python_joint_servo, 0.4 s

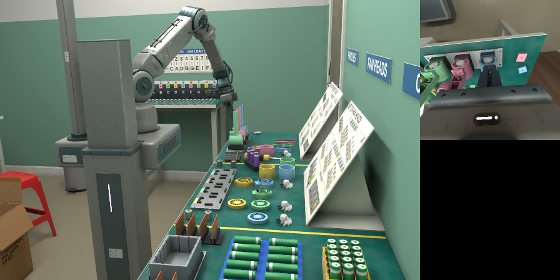R joints 33 49 15 89 -35 43 -86, 590 -270 913, 0 -23 -97, 100 -1 0, 6. Torso joints 584. Base. Camera -1285 -548 1285, 95 20 -24, 20 -98 -4
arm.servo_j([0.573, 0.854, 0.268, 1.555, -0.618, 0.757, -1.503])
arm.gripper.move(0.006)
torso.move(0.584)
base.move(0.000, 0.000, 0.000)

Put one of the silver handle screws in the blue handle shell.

arm.servo_j([0.589, 0.874, 0.265, 1.527, -0.621, 0.760, -1.525])
arm.gripper.move(0.000)
